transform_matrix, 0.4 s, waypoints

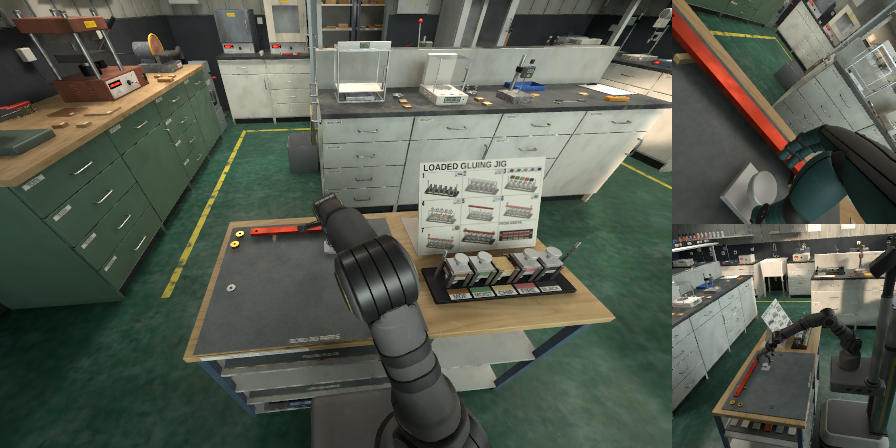R 595 113 75, -1 -9 -100, 100 -4 0, 55, tips 13 5 104, 18 73 105, 3 74 105. Base. Camera 23 150 632, 74 -8 -67, -10 -99 0
matrix: 0.042 0.999 -0.008 0.595 0.995 -0.042 -0.086 0.113 -0.086 -0.004 -0.996 0.075; gripper: 0.055; thumb: 0.013 0.005 0.104; index: 0.018 0.073 0.105; middle: 0.003 0.074 0.105
base: 0.000 0.000 0.000

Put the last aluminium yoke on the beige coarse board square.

matrix: 0.058 0.998 0.004 0.596 0.998 -0.058 -0.003 0.108 -0.003 0.004 -1.000 0.022; gripper: 0.056; index: 0.018 0.074 0.105; middle: 0.004 0.074 0.104
